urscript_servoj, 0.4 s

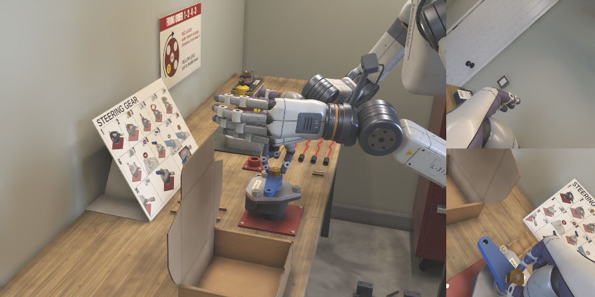R joints 29 15 -71 111 4 -82 53, 408 63 148, 0 0 -100, 92 39 -1, 11, tips 22 29 124, 15 64 125, 7 45 62, -10 43 56, -22 42 51. L joints -33 18 49 135 54 -24 75, 400 466 458, 91 -40 3, -40 -91 -9, 96, tips 15 12 123, 21 -106 124, 4 -106 125, -13 -107 122, -28 -104 102. Torso joints 928. Base. Camera 199 1282 725, 25 -88 -39, -96 -29 2
servoj([0.5085, 0.2588, -1.2344, 1.9294, 0.0710, -1.4332, 0.9164]) # right
rq_move(227) # right
set_thumb([0.022, 0.029, 0.124]) # right
set_index([0.015, 0.064, 0.125]) # right
set_middle([0.007, 0.045, 0.062]) # right
set_ring([-0.010, 0.043, 0.056]) # right
set_little([-0.022, 0.042, 0.051]) # right
servoj([-0.5693, 0.3194, 0.8609, 2.3641, 0.9479, -0.4155, 1.3108]) # left
rq_move(0) # left
set_thumb([0.015, 0.012, 0.123]) # left
set_index([0.021, -0.106, 0.124]) # left
set_middle([0.004, -0.106, 0.125]) # left
set_ring([-0.013, -0.107, 0.122]) # left
set_little([-0.028, -0.104, 0.102]) # left
set_torso([0.928])
set_base([0.000, 0.000, 0.0000])

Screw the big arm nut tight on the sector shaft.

servoj([0.5084, 0.2569, -1.2343, 1.9279, 0.0735, -1.4329, 0.9158]) # right
rq_move(196) # right
set_thumb([0.020, 0.019, 0.125]) # right
set_index([0.015, 0.074, 0.126]) # right
set_middle([0.007, 0.045, 0.064]) # right
set_ring([-0.010, 0.042, 0.058]) # right
set_little([-0.022, 0.041, 0.052]) # right
set_base([0.000, 0.000, -0.0001])
